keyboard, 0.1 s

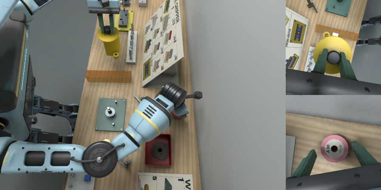R 189 726 272, 34 93 12, 34 0 -94, 82. L -130 523 527, -1 94 -35, -100 0 1, 27. Camera 777, 2 91 42, 100 -3 0

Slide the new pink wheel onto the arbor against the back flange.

R> a1 f9 w1 z14 L> x27
